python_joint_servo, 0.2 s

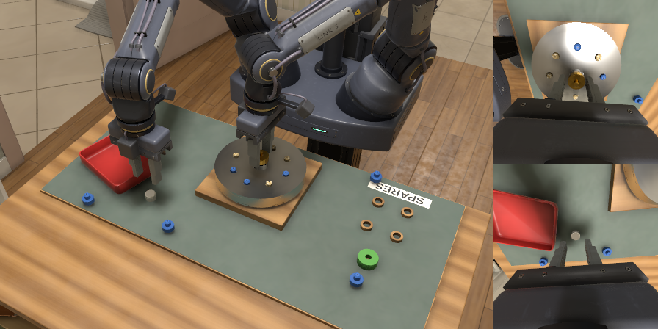R joints -10 51 2 59 -22 76 18, 607 -135 80, 0 0 -100, 0 100 0, 35. L joints -23 35 6 92 -23 64 -52, 457 40 90, 0 0 -100, 100 -4 0, 40. Torso joints 497. Base. Camera 1171 414 822, -63 -36 -69, -49 87 -1
right.servo_j([-0.180, 0.884, 0.041, 1.030, -0.387, 1.322, 0.319])
right.gripper.move(0.035)
left.servo_j([-0.406, 0.615, 0.097, 1.611, -0.404, 1.118, -0.911])
left.gripper.move(0.040)
torso.move(0.497)
base.move(0.000, 0.000, 0.000)

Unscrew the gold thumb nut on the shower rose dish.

left.servo_j([-0.321, 0.625, 0.220, 1.607, -0.473, 1.145, -1.390])
